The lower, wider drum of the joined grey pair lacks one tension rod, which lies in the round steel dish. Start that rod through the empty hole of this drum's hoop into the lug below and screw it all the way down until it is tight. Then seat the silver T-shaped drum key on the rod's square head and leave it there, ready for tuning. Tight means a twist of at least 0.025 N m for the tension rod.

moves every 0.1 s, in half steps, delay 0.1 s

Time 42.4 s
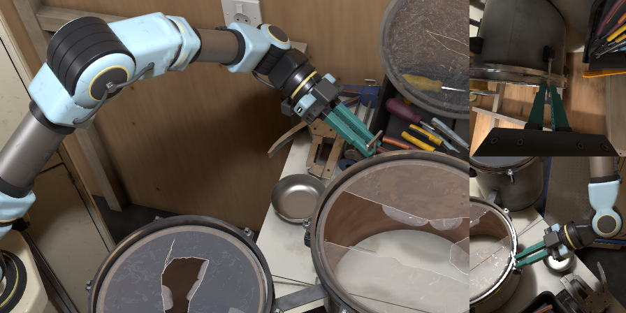C552 R524771454566543438568501574010e424693445

hold
R501502498502500501510
R501502498502500501507
hold
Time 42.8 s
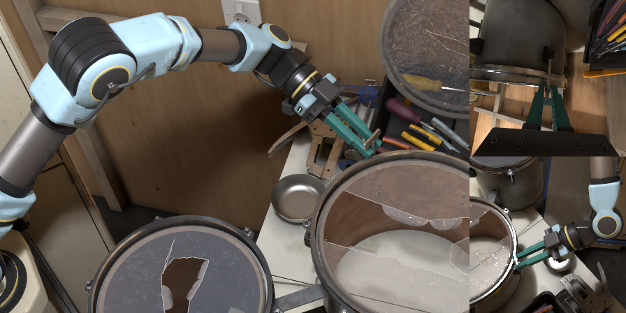C552 R525771454566543439568501574019e425693445

hold
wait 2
R497498500
R494498505
R487496510
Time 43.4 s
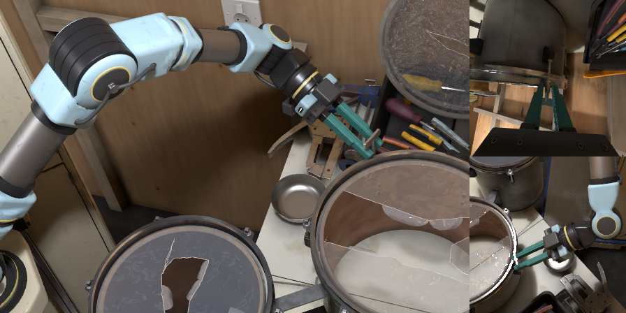C552 R524771454566543439568501574017e424693445

R482492514507500498500
R480488517516502495500
R484484515532504494500
R492478511546508492500
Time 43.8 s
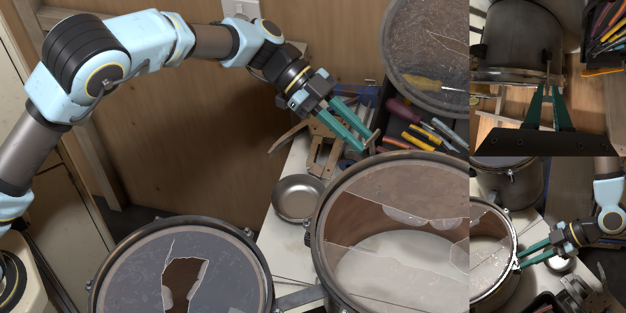C552 R521770458567547442568493573017e421689443

R497476508556510492500
R498478506560512492500e473460455
R500476503561516495500
R502476501559520501500
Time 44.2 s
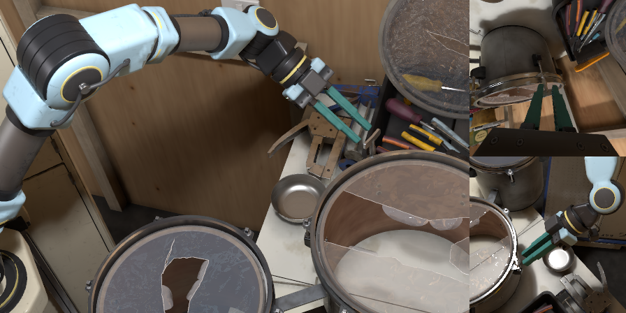C552 R520765459566564460573460556017e416681433

R504478498558524506500
R504480498556526509500
R506482495552530514500
R508482493550532517500
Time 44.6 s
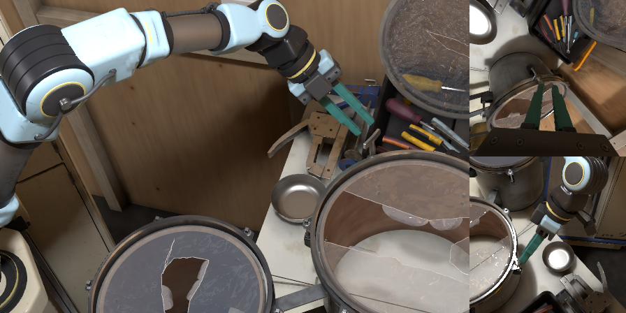C552 R521760459556580480583447520017e416678423

R506486492546536522500
R504488491541538525500
R504492491534540528500e545536469
R504492491527542530495e558550466
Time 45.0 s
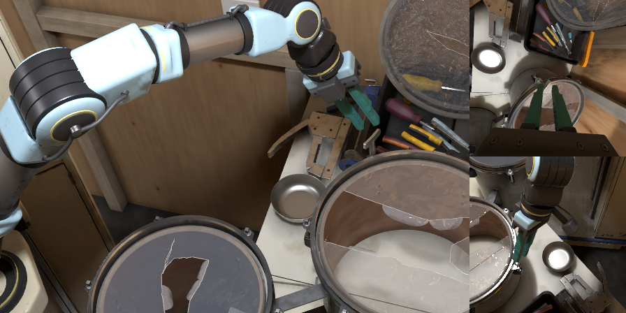C552 R522758458540591494590459484017e421681417

R506498489522544531500e566564474
R504500488516546532500e566572489
R501506488509544532500e559574511
R501510488504540528500e552574524
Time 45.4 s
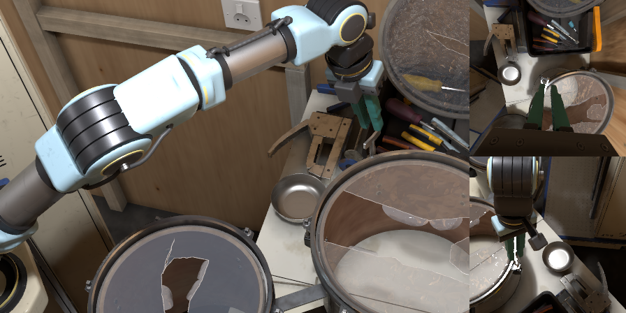C552 R524757455514599501583489445012e437698413

R499512494500528520500e538558526
R498510496499516512500
R498504499499508504500
hold
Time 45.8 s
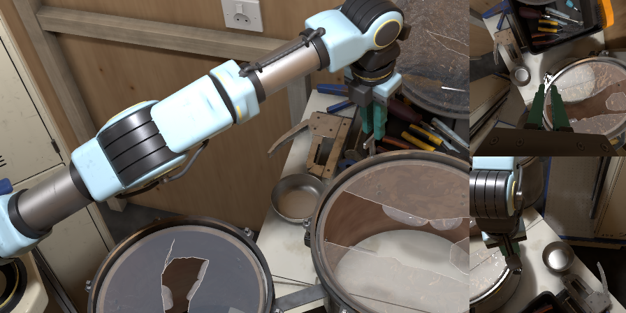C552 R524759454500600500571500430012e443707416

hold
hold
hold
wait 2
R496508502500496500500
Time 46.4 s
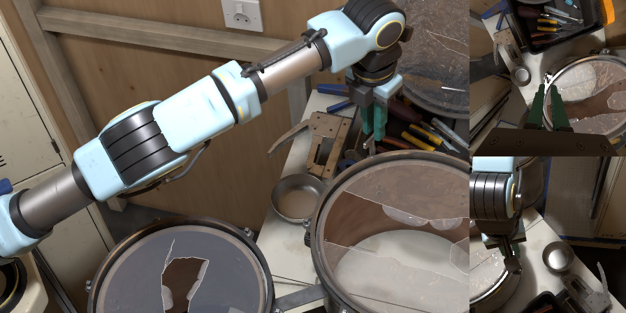C552 R524759454500600500571500430012e443707417

R495518504500494500500
R496524502
R497522500500506500500
R498514499500544500500
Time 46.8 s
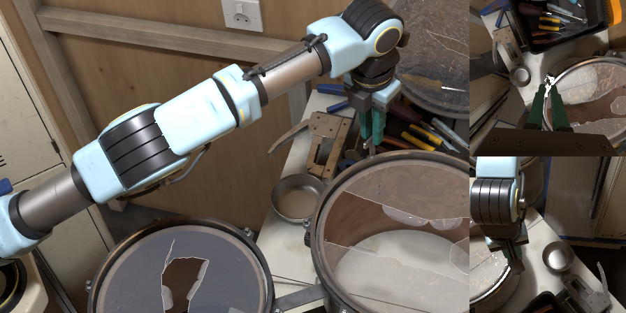C552 R523764455500600500572500430012e443707415

R498504499502582501500e501502498
R498498499500600500500
R500500497500604500500e502502497
R500498500501604498500
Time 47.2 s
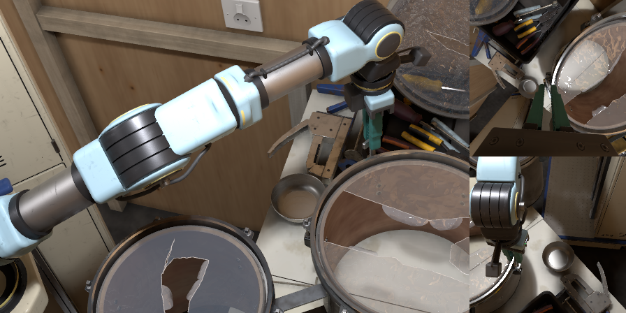C552 R523765455500600500509500400012e443707415

R500500500501604498500e500500497
R497498500500604500500
R498498499500604500500e500500503
R498498499500604500500e502502497
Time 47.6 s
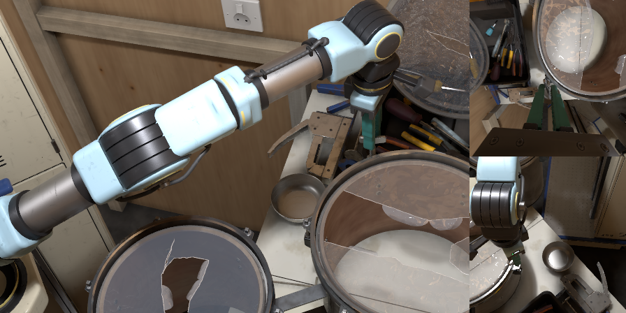C552 R523765455500600500435500424012e443706415

R498498499500590500500
R498490499500512500500
R498480499500428500500
R498472499500392500500
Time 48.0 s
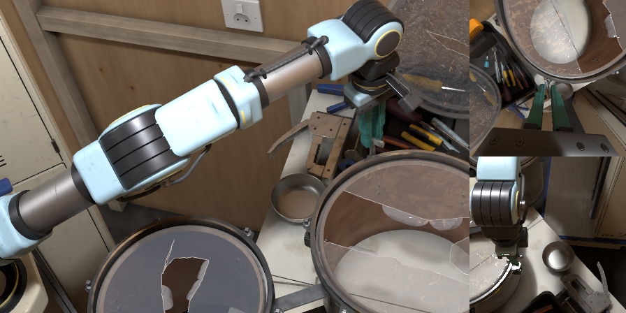C552 R523763455500600500428500431012e443707414

R500472500500388500500
R500480500500388500500
R497492500500386500500
R497498500498384499500
